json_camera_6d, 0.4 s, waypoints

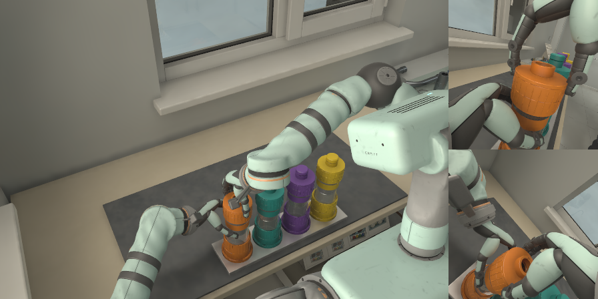R 28 121 917, 3 76 64, -50 -55 67, 59, tips 11 3 105, 18 74 106, 4 75 105. L 29 177 965, 83 50 23, -18 64 -74, 52, tips 12 -7 105, 18 -71 106, 4 -72 106. Base. Camera 886, -3 -76 -65
{"right": {"position": [0.028, 0.121, 0.917], "rotation": [-0.865, 0.345, -0.364, -0.500, -0.545, 0.672], "gripper": 0.059, "thumb": [0.011, 0.003, 0.105], "index": [0.018, 0.074, 0.106], "middle": [0.004, 0.075, 0.105]}, "left": {"position": [0.029, 0.177, 0.965], "rotation": [0.524, -0.577, -0.626, -0.180, 0.644, -0.744], "gripper": 0.052, "thumb": [0.012, -0.007, 0.105], "index": [0.018, -0.071, 0.106], "middle": [0.004, -0.072, 0.106]}, "base": [0.000, 0.000, 0.000]}

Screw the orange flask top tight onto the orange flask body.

{"right": {"position": [0.028, 0.120, 0.916], "rotation": [-0.982, 0.144, -0.118, -0.183, -0.634, 0.752], "gripper": 0.060, "thumb": [0.011, 0.001, 0.105], "index": [0.018, 0.075, 0.106], "middle": [0.003, 0.076, 0.105]}, "left": {"position": [0.030, 0.177, 0.965], "rotation": [0.527, -0.580, -0.622, -0.176, 0.641, -0.747], "gripper": 0.037, "thumb": [0.014, -0.024, 0.102], "index": [0.018, -0.062, 0.105], "middle": [0.003, -0.066, 0.104]}, "base": [-0.001, -0.001, 0.000]}
